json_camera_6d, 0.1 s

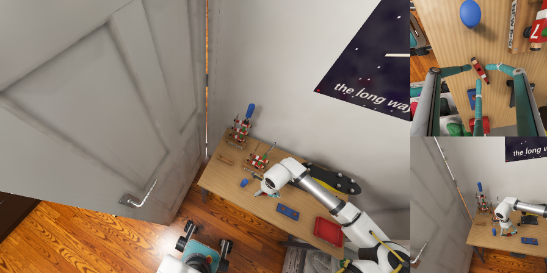R 322 302 901, 14 49 86, 89 -45 11, 40, tips 0 -26 199, 23 13 200, -23 13 199. Base. Camera 985, -1 -51 -86
{"arm": {"position": [0.322, 0.302, 0.901], "rotation": [-0.437, -0.749, 0.497, 0.889, -0.446, 0.109], "gripper": 0.040, "thumb": [0.000, -0.026, 0.199], "index": [0.023, 0.013, 0.200], "middle": [-0.023, 0.013, 0.199]}, "base": [0.000, 0.000, 0.000]}

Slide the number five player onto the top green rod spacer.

{"arm": {"position": [0.328, 0.312, 0.911], "rotation": [-0.437, -0.750, 0.497, 0.889, -0.445, 0.109], "gripper": 0.040, "thumb": [0.000, -0.026, 0.199], "index": [0.023, 0.013, 0.200], "middle": [-0.022, 0.013, 0.199]}, "base": [0.000, 0.000, 0.000]}
